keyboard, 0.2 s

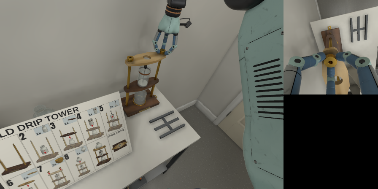R 139 314 593, -1 100 -1, -19 -1 -98, 27, tips 0 -22 147, 18 11 147, -18 11 147. Base. Camera 657, 9 72 68, 99 -13 0

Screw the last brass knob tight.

> e19 x18 thumb 0 4 -3 index -6 -4 -4 middle 7 -4 -4
